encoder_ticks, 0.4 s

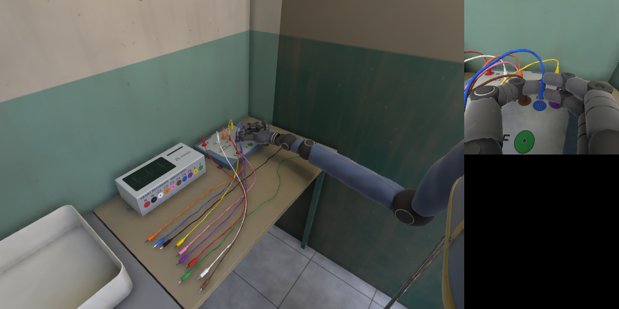R joints 7 9 16 84 -15 -9 97, 940 -481 82, 99 -6 -13, -6 -100 -1, 3, tips 0 -13 158, 15 11 159, -15 14 160. Torso joints 931. Base. Camera 309 452 778, 48 -64 -60, -81 -59 -2
2131,2148,2234,3002,1879,1943,3154,3,0,-13,158,15,11,159,-15,14,160,931,0,0,2048

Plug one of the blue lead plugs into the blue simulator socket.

2131,2149,2229,3000,1886,1942,3140,0,0,0,150,15,1,153,-15,1,154,931,0,0,2048
